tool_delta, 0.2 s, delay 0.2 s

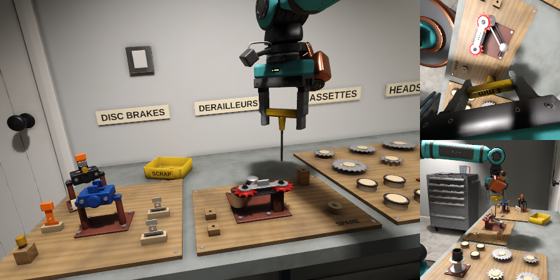R 147 100 475, 0 100 0, -65 0 76, 75. Camera 1108, -2 26 96, 100 8 0

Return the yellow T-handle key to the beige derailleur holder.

R425493513501499402490
